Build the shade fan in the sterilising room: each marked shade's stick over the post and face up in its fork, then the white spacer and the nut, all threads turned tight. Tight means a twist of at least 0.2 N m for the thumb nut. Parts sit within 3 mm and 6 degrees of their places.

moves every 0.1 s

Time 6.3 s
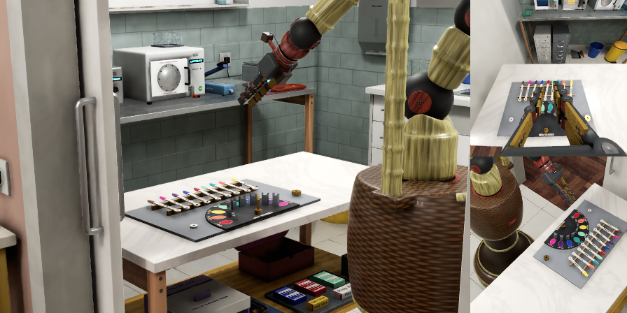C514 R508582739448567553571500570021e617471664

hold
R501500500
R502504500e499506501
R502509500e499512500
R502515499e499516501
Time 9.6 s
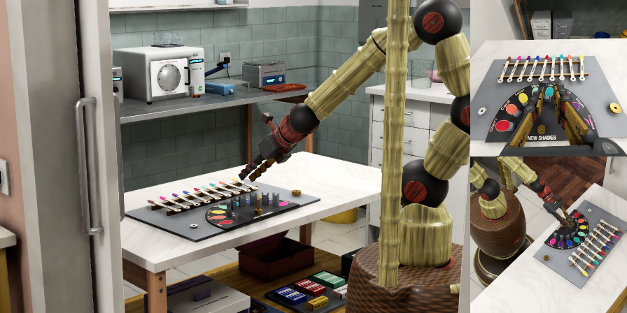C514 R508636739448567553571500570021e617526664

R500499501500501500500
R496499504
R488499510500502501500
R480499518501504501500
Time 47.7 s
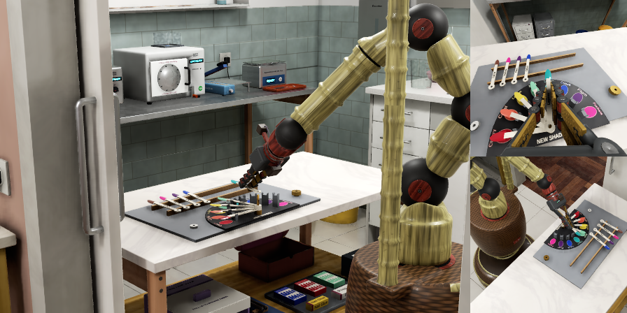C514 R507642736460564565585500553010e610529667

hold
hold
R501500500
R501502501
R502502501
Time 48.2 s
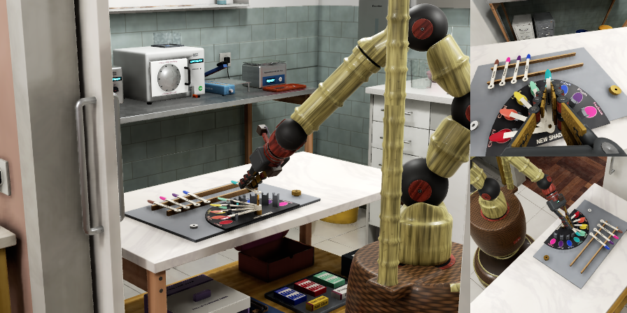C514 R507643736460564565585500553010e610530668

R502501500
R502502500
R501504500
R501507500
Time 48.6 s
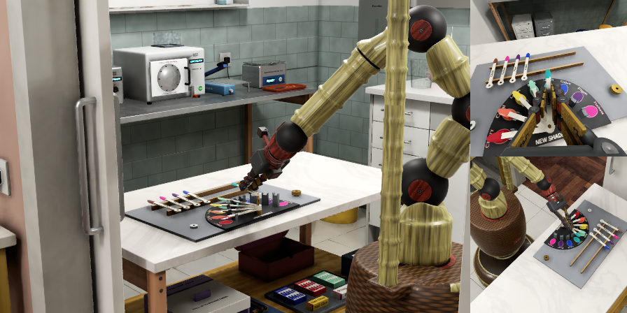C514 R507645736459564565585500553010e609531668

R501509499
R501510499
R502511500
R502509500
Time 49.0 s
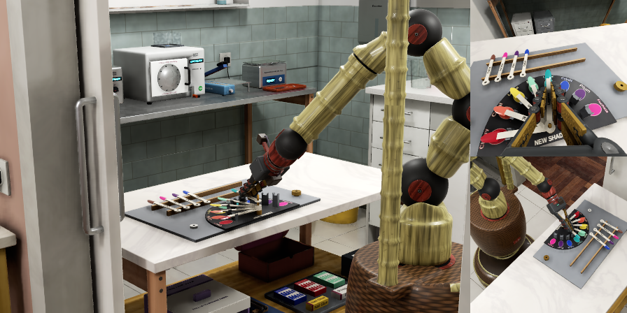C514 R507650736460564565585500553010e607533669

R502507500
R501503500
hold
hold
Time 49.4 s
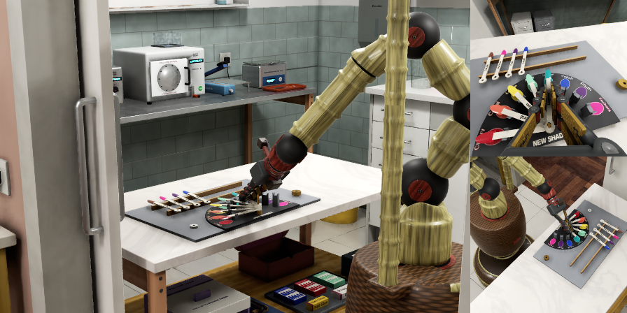C514 R507652736459564565585500553010e606534669

R501499500499500500510
R501499500499500500506
hold
hold
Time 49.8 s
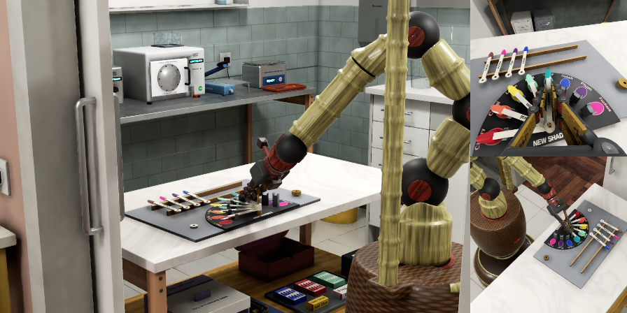C514 R507652736460565565585500553014e606534669

hold
hold
R501496499
R501493499
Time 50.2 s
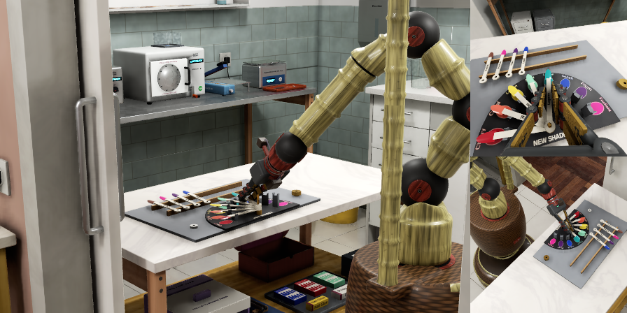C514 R507651736459565564585500553016e606534669

R501486500
R501477501
R495475504500500500505
R486482508
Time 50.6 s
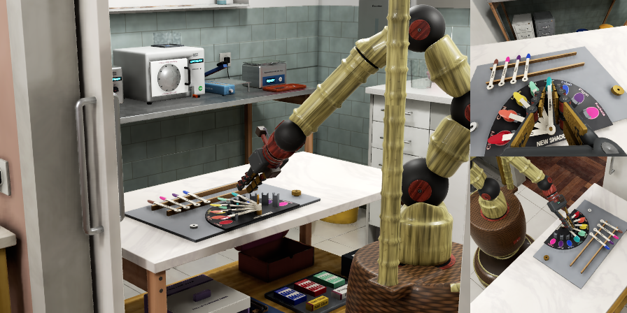C514 R505643737459565564585500553016e609530668

R473490515
R461495521501499500500
R452498526501498500500
R449500528
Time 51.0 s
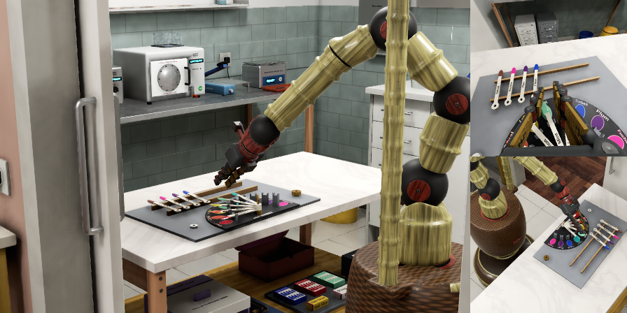C514 R487642747459565564584499554021e594530674

R452504526500499501500
R459511522
R471513515501498501500
R485509508
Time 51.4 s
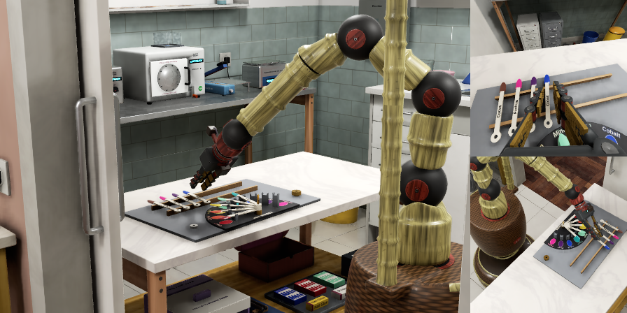C514 R471648755458565563583499556021e577536681

R495503503
hold
hold
hold
hold
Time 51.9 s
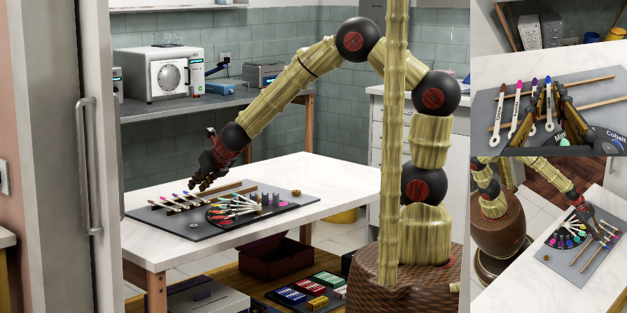C514 R470648756458565563583499556021e575537682

R501504500
R501509500500500501500
R501514500
R501513500
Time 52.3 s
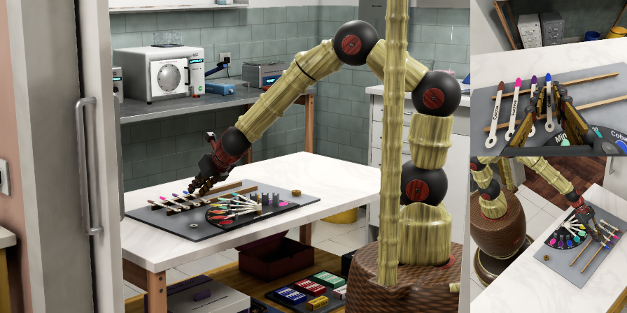C514 R470652756457564563583500556021e574540682

R501509500
R501504500500500500486
hold
hold
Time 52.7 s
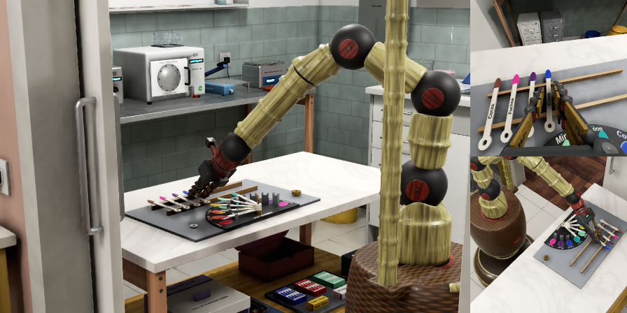C514 R470656756457564564583500556021e573542683

hold
hold
hold
hold
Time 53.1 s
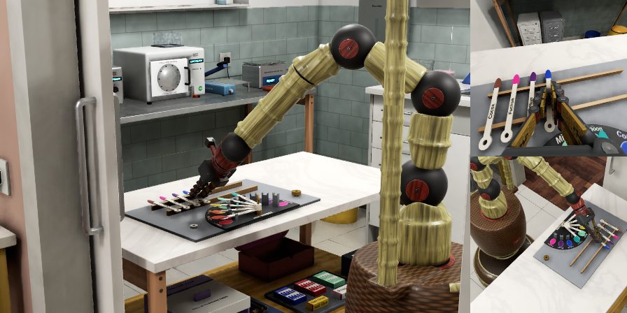C514 R470656756457564563583500556010e573542683

hold
R501498500500500501496
R501495500
R503489500
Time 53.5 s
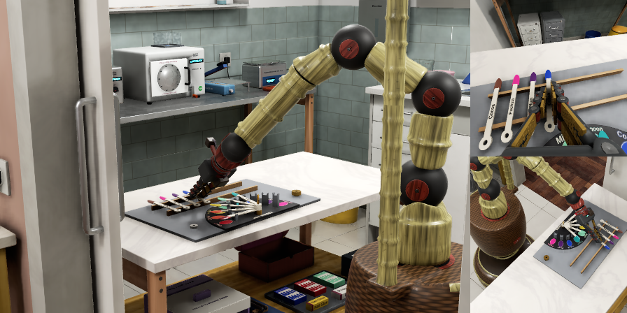C514 R470655756457564563583500556010e573542683

R507477498500502500500
R514468494500504500500
R527466488500508500500
R541471483500512499500
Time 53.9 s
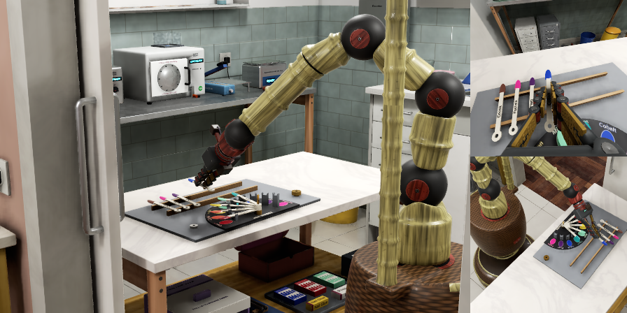C514 R476644753460564566586501551010e580535679

R551482479500516499500
R557493477500518499500
R558498476500518499500
R555500477500517499500
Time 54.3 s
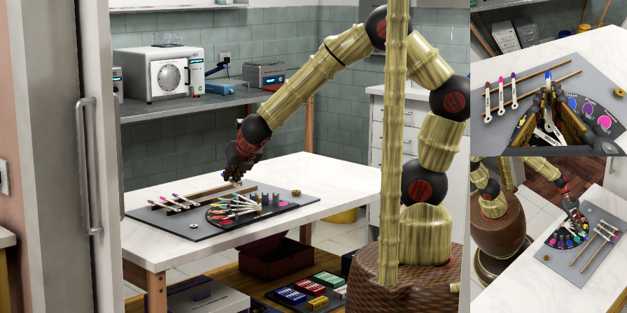C514 R498640744477564574595500530010e593529672

R544502482499514499500
R531505488499511499500
R518505494
R508505497500503499500
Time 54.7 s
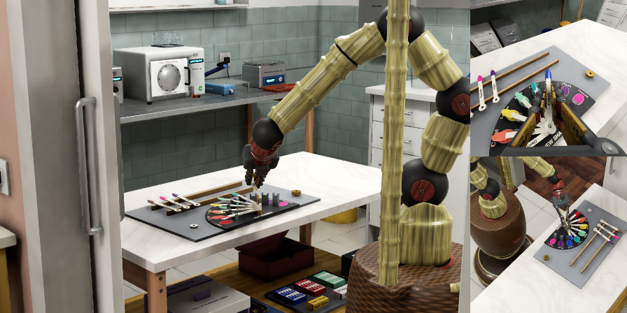C514 R512642738489564576599500515010e597529670

hold
hold
hold
R502499500
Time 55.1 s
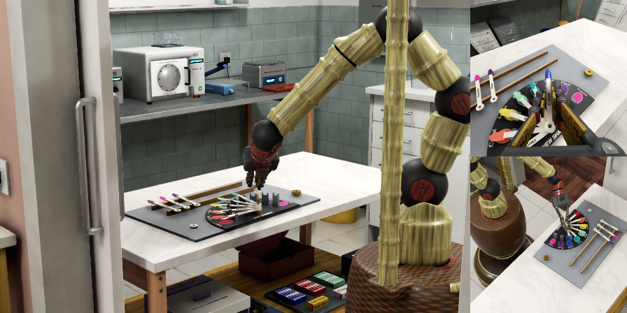C514 R512642738490564576599499514010e597529670

R502501500
R502501500
R501501500
R501502500
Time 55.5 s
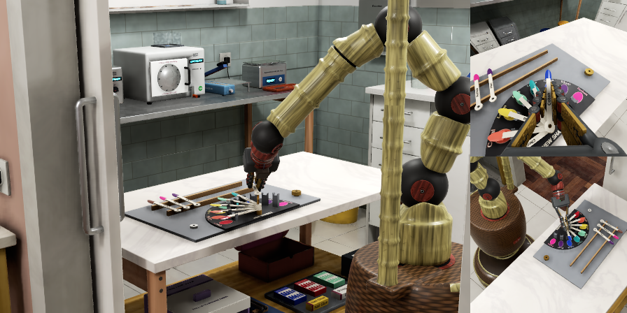C514 R512643738490564576599499514010e596529670

R502504500
R502506500
R501508500
R501509500
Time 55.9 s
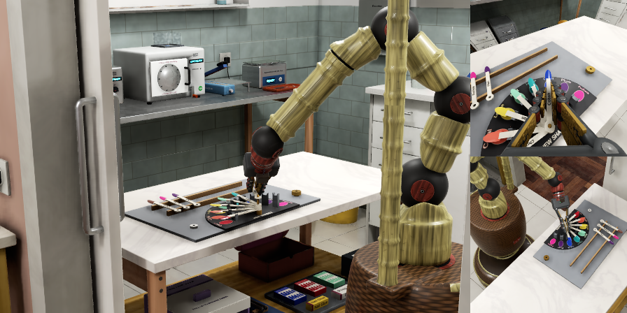C514 R513647738490564576599499514010e594530671

R501510500
R501509500
R501507500
R501502500
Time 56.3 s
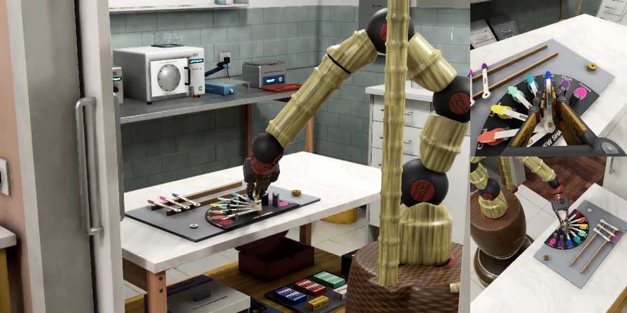C514 R513650738490564576599499514010e592532671

hold
hold
R502500499504500501500
R502499499508500502500
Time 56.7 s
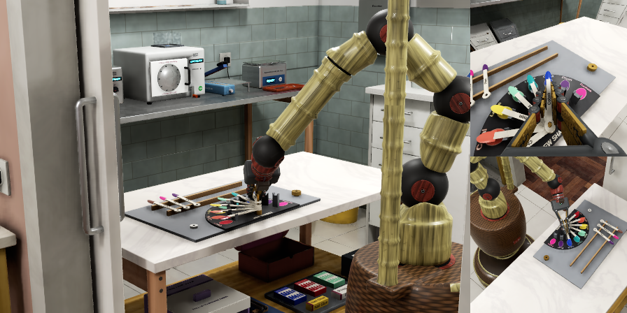C514 R513651738489560579599500514010e591532671

R502500499507500501500
hold
R502500500
hold
hold
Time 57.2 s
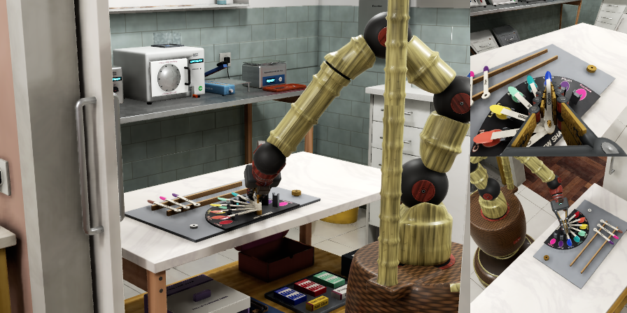C514 R513651738489557581599500514010e590534670

R501498500
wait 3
R501498500500500500510
R501498500500500500506
hold
hold
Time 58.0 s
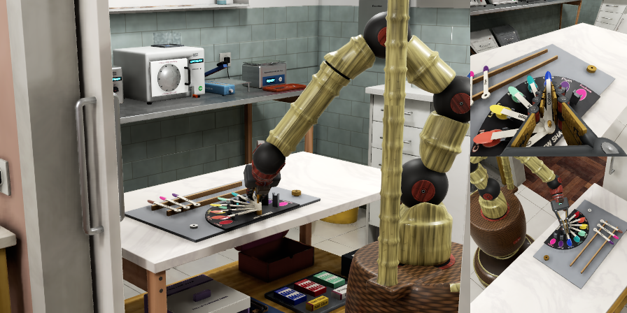C514 R513651738489557581599499514014e590534670

hold
hold
hold
hold
hold
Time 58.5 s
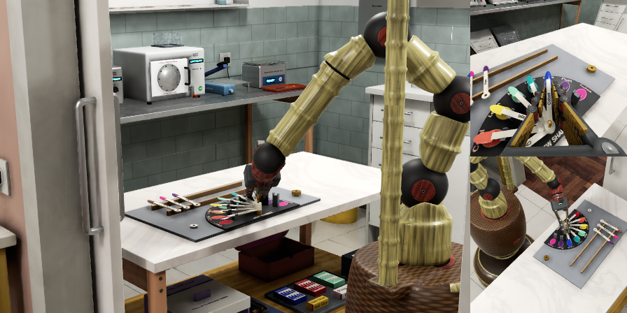C514 R513651738489557581599499514016e590534670

R502495500
R502489500
R501480500
R498478500500499500505
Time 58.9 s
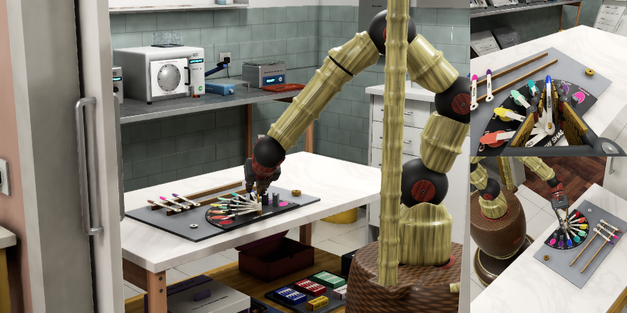C514 R513645738488557581599500514016e593532670

R491482502499497500500
R480489505499495500500
R466495508498491500500
R454498511498487500500
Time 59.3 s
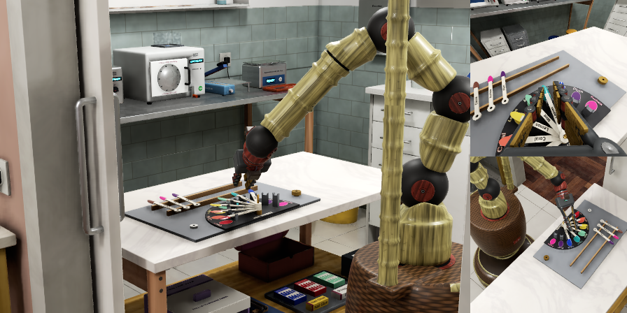C514 R501642740481559578597500524021e592531671

R446498513498484499500
R443498512497482499500
R442499512497482500500
R446503512497483500500
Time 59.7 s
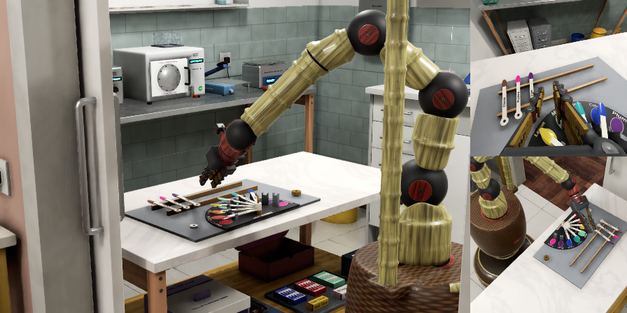C514 R476643746464563569588499547021e581533675

R454509510498486500500
R466512507499489500500
R481510503499493500500
R493505501500496501500
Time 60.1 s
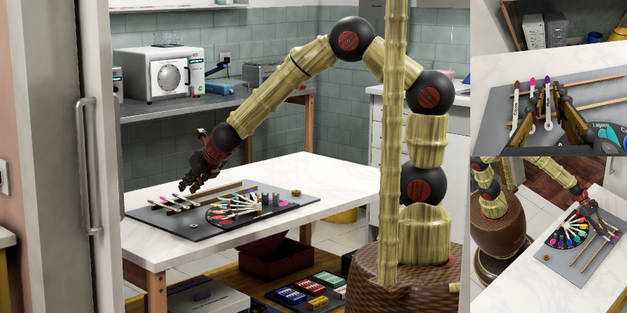C514 R463648749456565562582499558021e572537680

R499500500
hold
hold
hold
R500504500
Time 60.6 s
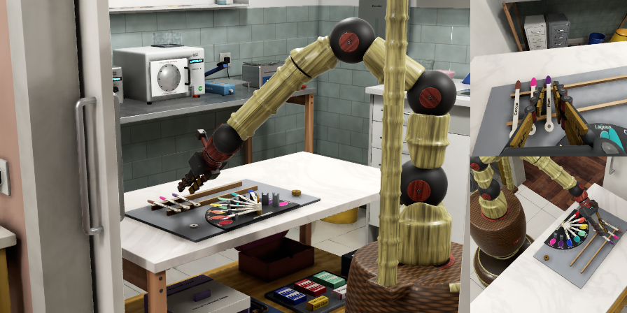C514 R463648749455564562581500559021e572538680

R500510500500501500500
R500514500
R500513500
R501509500
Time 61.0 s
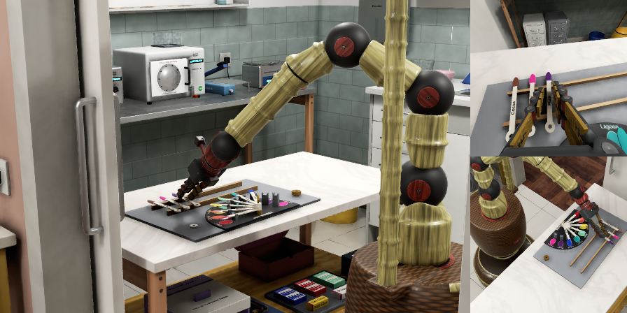C514 R462654749456564563582500558021e569541681

R502505500500500500486
hold
hold
hold
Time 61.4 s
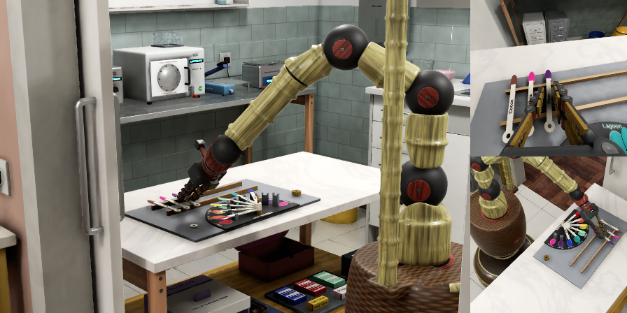C514 R463656749456564563582499558021e568542681

hold
hold
hold
hold
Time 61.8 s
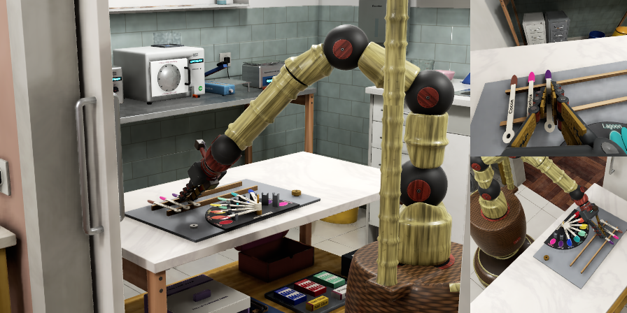C514 R463656749456564563582499558010e568542681

hold
R501498499500500501496
hold
R502495500
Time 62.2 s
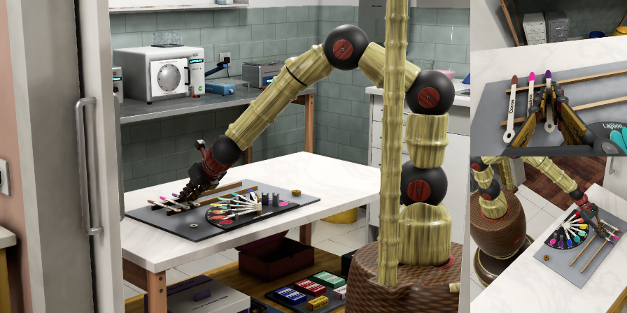C514 R463655749455564563582500558010e568542681

R503490500500501500500
R506478499500503500500
R513469497500505500500
R527466495500511500500
